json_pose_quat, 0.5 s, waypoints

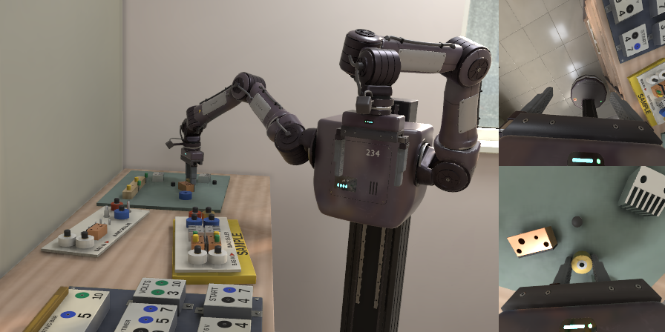R -144 -761 28, 0 0 -100, -53 -85 0, 36. L 493 137 318, 0 0 -100, 0 -100 0, 110. Base. Camera 1520 465 560, -84 -49 -22, -51 86 5
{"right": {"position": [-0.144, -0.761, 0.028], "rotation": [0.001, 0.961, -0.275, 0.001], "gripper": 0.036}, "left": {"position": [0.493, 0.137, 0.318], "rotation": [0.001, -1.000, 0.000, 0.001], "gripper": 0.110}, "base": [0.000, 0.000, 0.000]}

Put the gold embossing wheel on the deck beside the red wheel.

{"right": {"position": [-0.144, -0.761, 0.058], "rotation": [-0.001, 0.961, -0.275, -0.001], "gripper": 0.000}, "left": {"rotation": [0.001, -1.000, 0.000, 0.000]}}
